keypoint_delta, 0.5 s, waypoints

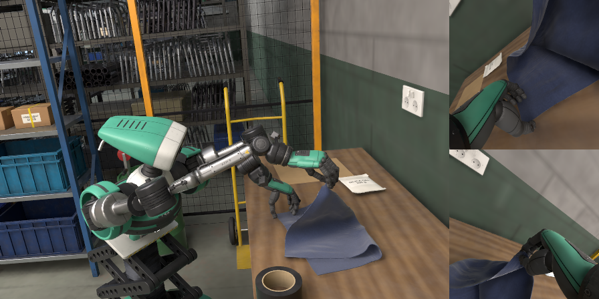R 255 451 1000, 49 87 -2, 84 -47 -28, 0, tips 16 47 121, 20 60 126, 4 57 124, -12 52 122, -27 54 109. L 144 627 1161, 1 100 0, -98 1 -19, 51, tips 16 -13 125, 21 -79 125, 4 -79 125, -12 -80 122, -28 -82 109. Camera 642, -3 31 95, 100 10 0

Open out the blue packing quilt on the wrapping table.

R501501500t503517492i500482493m500494497r500500500l500500500 L493504499540499508459500492t502469493i500518497m500511499r500510500l500510500
